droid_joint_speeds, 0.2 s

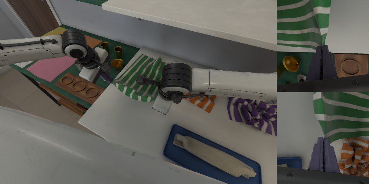R joints 82 15 -94 113 -120 89 19, 417 4 896, 35 2 -94, 92 -18 34, 3. L joints 71 67 -81 122 65 -73 -42, 458 276 894, 33 -5 -94, -93 14 -33, 2. Torso joints 376. Base. Head 18 55. Camera 139 22 1334, 55 18 -82, 31 -95 0

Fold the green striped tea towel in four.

[0.01, 0.00, 0.00, 0.06, -0.01, 0.03, 0.05, 1.00, 0.00, 0.04, 0.01, 0.07, -0.01, -0.01, 0.03, 1.00, 0.000, -0.078, 0.000, 0.00, 0.00, 0.00]
